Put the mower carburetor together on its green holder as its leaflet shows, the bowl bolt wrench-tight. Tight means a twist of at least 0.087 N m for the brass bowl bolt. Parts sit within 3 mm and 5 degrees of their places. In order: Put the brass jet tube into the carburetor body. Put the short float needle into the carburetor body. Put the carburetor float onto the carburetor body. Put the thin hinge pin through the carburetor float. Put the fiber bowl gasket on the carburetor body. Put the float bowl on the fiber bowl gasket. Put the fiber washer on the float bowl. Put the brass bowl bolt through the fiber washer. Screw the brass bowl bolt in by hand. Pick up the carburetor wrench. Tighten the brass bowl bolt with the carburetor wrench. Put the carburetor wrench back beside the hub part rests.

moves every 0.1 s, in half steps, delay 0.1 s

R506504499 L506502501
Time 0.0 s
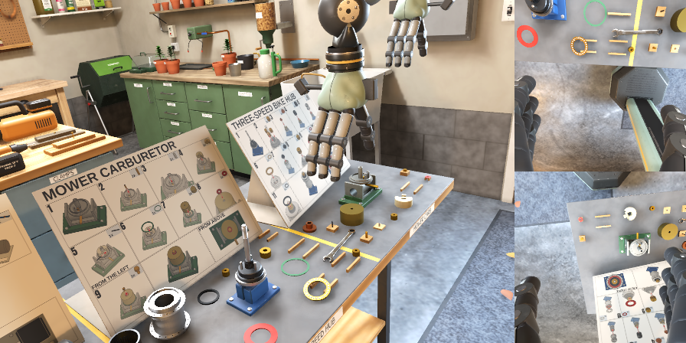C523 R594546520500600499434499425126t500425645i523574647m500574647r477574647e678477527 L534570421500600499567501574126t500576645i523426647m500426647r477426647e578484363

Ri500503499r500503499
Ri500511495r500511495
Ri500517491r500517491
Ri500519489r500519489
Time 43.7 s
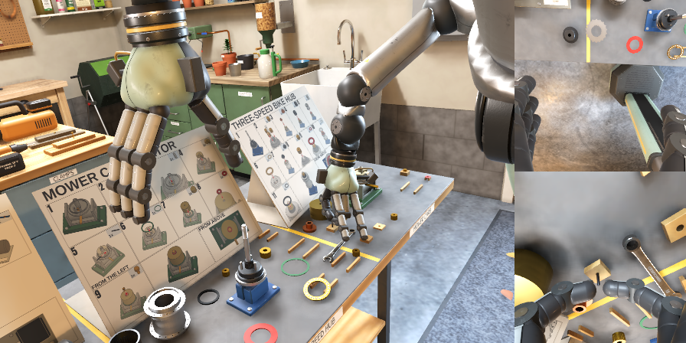C523 R532630471479597487532495406003t500488629i523602630m500509631r477601630e606521504 L477547361501600499568500574126t500576645i523426647m500426647r477426647e520464299

Rt500504499m500496500
Rt500505499
Rt500501498i500500499m500497498r500501499
Rt500502498i500498501m500495497r500499501
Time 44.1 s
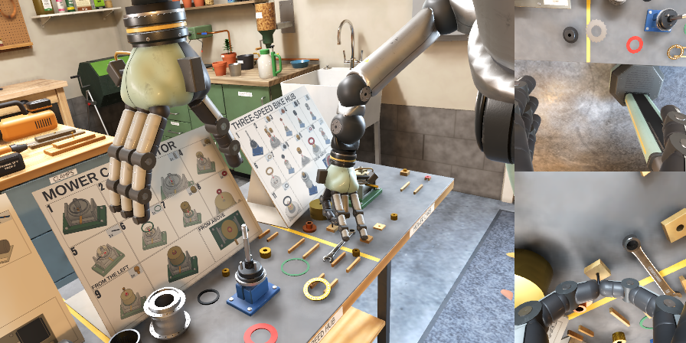C523 R532630471479597487532495406000t500491630i523602630m500506631r477601630e606521504 L477547361501600499568500574126t500576645i523426647m500426647r477426647e520464299

Rt500504497i500496503m500492495r500496503
Rt500505497i500495504m500492495r500493505
R502494500i500496503r500493505
R502482500i500497502r500493505
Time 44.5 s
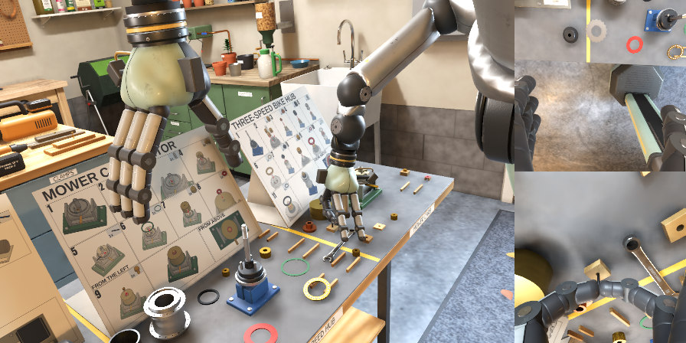C523 R532630471479597487532495406000t500491629i523593637m500505631r477595635e606520504 L477547361501600499568500574126t500576645i523426647m500426647r477426647e520464299

R502470501501508498500i500498501r500493504
R505464505504522489500i500499500r500493504
R509462510505536478500r500493504e466468479
R514460517505548470500i500503498r500493504
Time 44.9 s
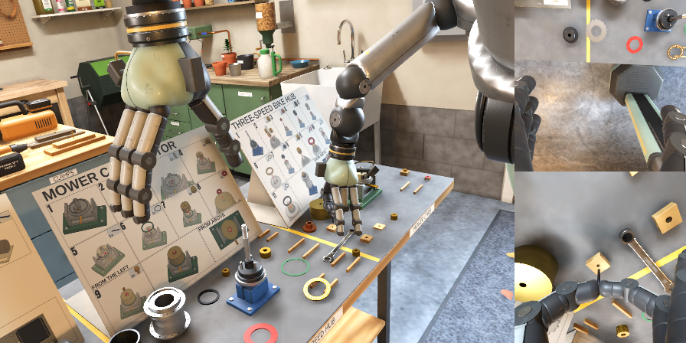C523 R533624472484598491521495402000t500491629i523585642m500505631r477587640e604515502 L477547361501600499568500574126t500576645i523426647m500426647r477426647e520464299

R521460528502556465500
R527462535499562461500r500494503
R530464540495564460500
R535468543489564461500e473494482
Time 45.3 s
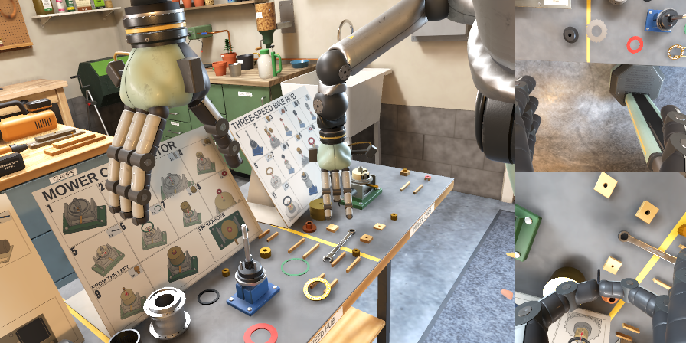C523 R538615479508599493476495403000t500491629i523586642m500505631r477580644e597512498 L477547360501600499568500574126t500576645i523426647m500426647r477426647e520464299

R537472545483564463500e477490483
R538474547480564466500e480492484
R538478549477564470500e486504491
R538480551471564474500e488510494
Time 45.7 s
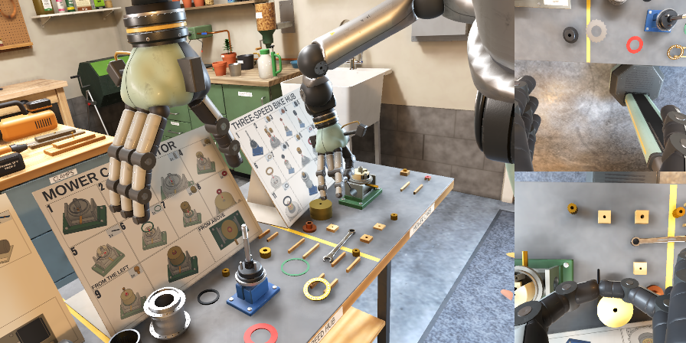C523 R546610488526592470431496427000t500491629i523586642m500505631r477579645e594510496 L477547361501600499568500574126t500576645i523426647m500426647r477426647e520464299

R542484550468562477500e494518501
R544486549465564481500e504528509
R543492545464564486500e521536522
R545496543463564490500e547540534
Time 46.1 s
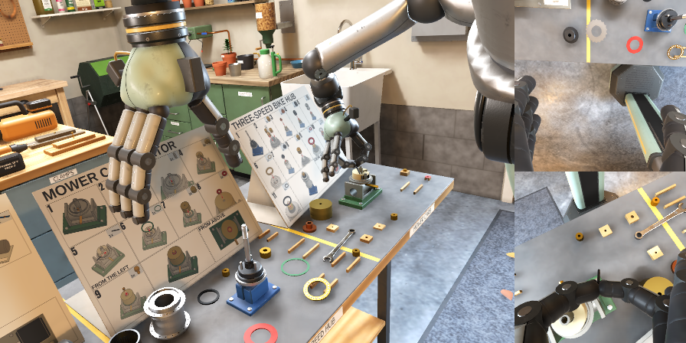C523 R554606499517576437405496470000t500491629i523586642m500505631r477579645e597515499 L477547361501600499568500574126t500576645i523426647m500426647r477426647e520464299

R547502543460564495500m500492495r500499501e568552546
R546508541459564501500e591564547
R543516535460564505500e608576543
R538522530463560509500r500499500e618582532
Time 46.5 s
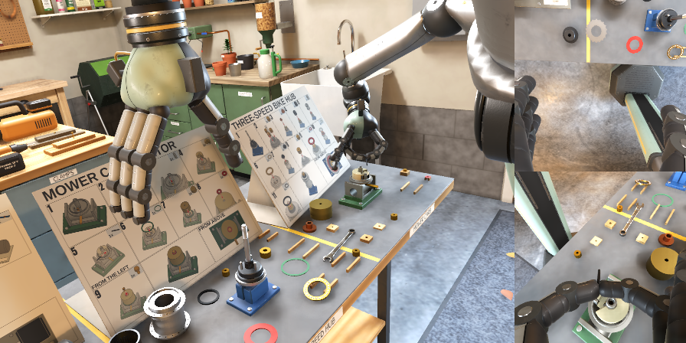C523 R562607508482553417402497519000t500491629i523586642m500505631r477578645e617528509 L477547361501600499568500574126t500576645i523426647m500426647r477426647e520464299

R532528523466556512500e617590518
R524532515475548514500e606590504
R516532509480538513500e588580492
R509528502486528509500
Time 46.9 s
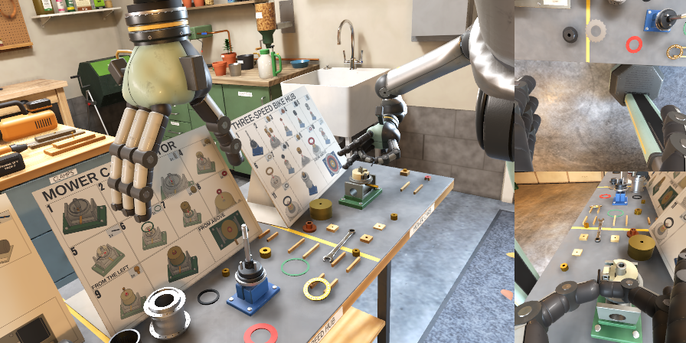C523 R568612514447531421417499556000t500491629i523586642m500505631r477577645e641546511 L478547361501600499567500574126t500576645i523426647m500426647r477426647e520464299

R504522501491520506500
hold
R500502498500502502500
R499498496
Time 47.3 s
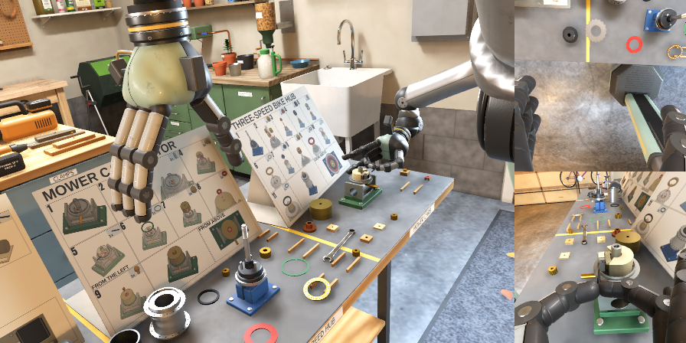C523 R569616515437524426424499565000t500491629i523586642m500505631r477577645e646553509 L478547361501600499568500574126t500576645i523426647m500426647r477426647e520464299

hold
hold
hold
hold
R499498496
